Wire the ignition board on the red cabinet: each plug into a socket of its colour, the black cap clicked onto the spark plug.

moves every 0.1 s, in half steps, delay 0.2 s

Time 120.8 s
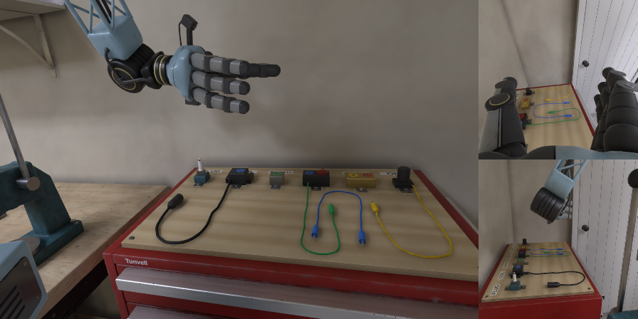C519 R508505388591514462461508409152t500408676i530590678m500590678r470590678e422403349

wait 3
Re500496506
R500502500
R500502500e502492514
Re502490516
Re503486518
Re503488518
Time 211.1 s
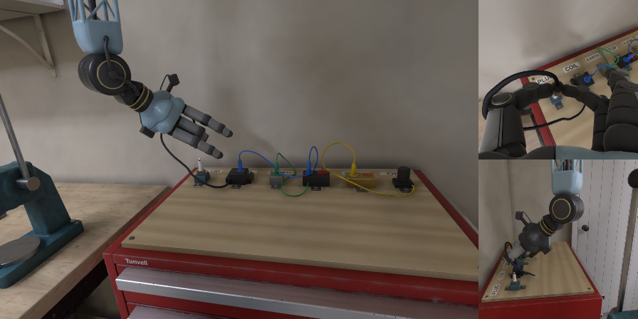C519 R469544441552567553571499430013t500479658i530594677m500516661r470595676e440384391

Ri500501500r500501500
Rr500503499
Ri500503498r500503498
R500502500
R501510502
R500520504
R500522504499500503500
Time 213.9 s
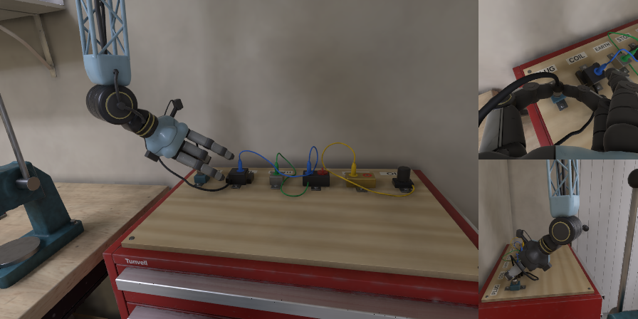C519 R468559442552567553571500430013t500480657i530594676m500516660r470594676e442399398

hold
hold
hold
R502522499
R502512499
R503504501
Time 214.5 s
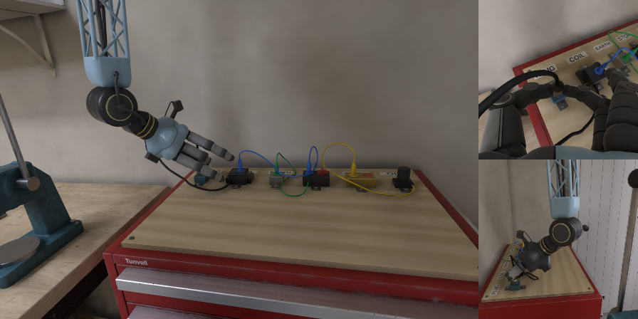C519 R468560442552567553571501430013t500480657i530594676m500516660r470594676e442399399

R503496501
R503494501
hold
hold
Rt500516491m500473483
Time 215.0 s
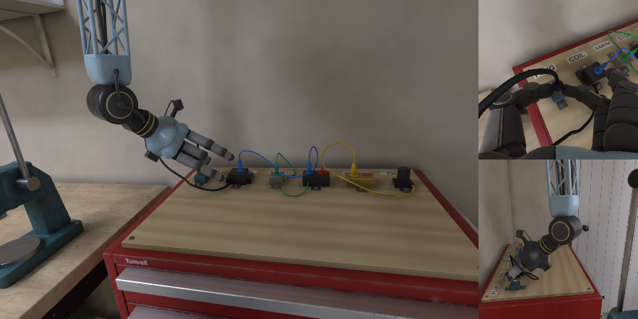C519 R468560441551568553572500430013t500480658i530594676m500515661r470594676e442398398

Rt500506497m500490495
Rt500499500m500499500
Rm500501500
Rt500499500
Rt500499500m500501500
Rt500497500m500502500
Rt500493500i500510495m500508499r500510495
Rt500491500i500519489m500509498r500519489
Rt500495500i500520488m500506499r500520488
Rt500500499i500519487m500501500r500519487
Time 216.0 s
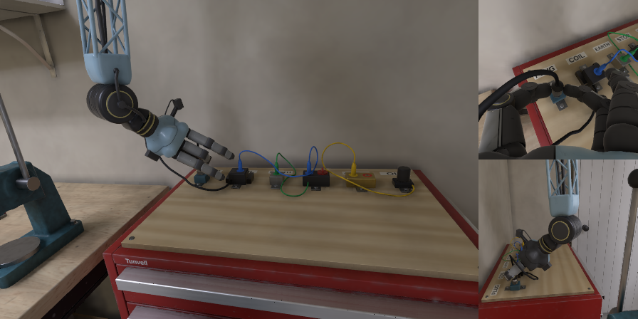C519 R469559442552568553572500430024t500474658i530599674m500521661r470599674e442398398

Rt500503500i500513490m500499500r500513490
R497500497499500498500t500502500i500508494r500508494
R488496486496496495500i500505496r500505496
R480490472489486489500
R488484464478470477500
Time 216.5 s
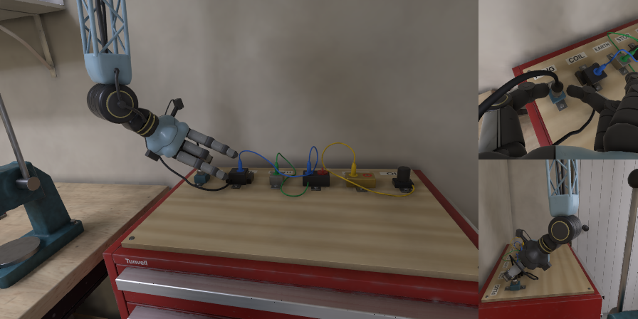C519 R468559441552567552572499430029t500473658i530623658m500525660r470623658e441397398

R502482462466454464500
R518480465456444455500
R529474465453440452500
R538466465453440452500
R540454466459446456500e435468488
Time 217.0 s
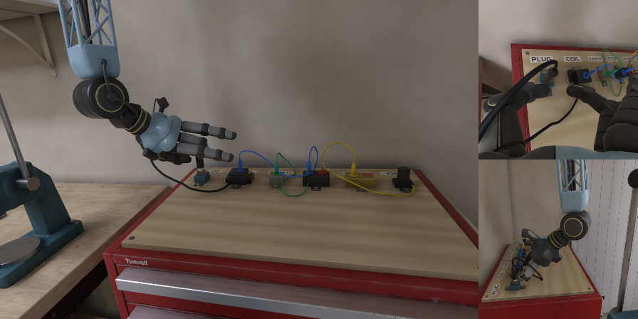C519 R469555432552568553586461466029t500473658i530624657m500525660r470624657e425392398

R533432474473464470500
R522412480486484486500
R517400482495496493500
R514404481499500498500
R509422485
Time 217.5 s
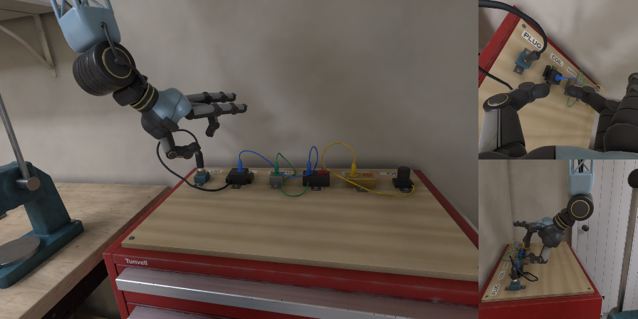C519 R477537425551568553575435510029t500473658i530624657m500525660r470624657e416375389

R507444491
R505470496
hold
hold
R498502501
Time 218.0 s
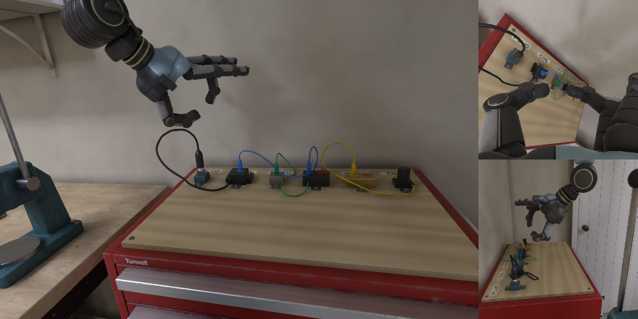C519 R479522422552567553575435509029t500473658i530624657m500525660r470624657e417363379

hold
hold
hold
hold
hold
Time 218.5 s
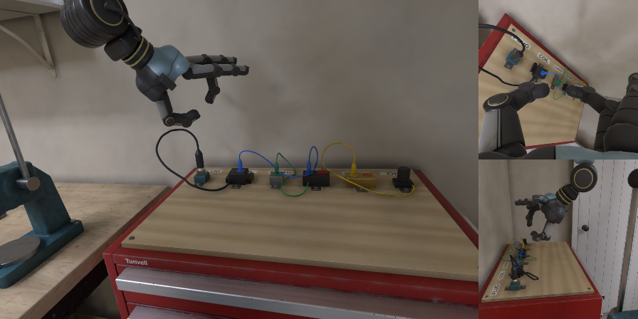C519 R478522422552567553575435509029t500473658i530624657m500525660r470624657e416363379

hold
hold
hold
hold
hold
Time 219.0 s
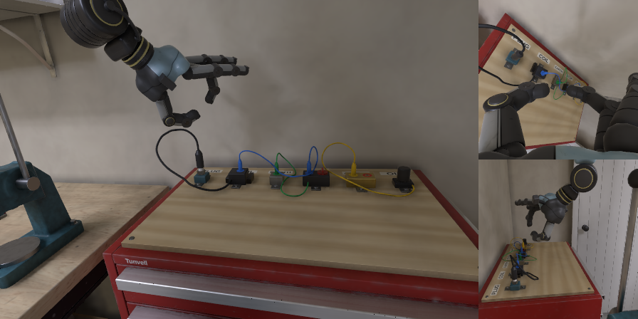C519 R478522422552567553575435509029t500473658i530624657m500525660r470624657e416363379

done
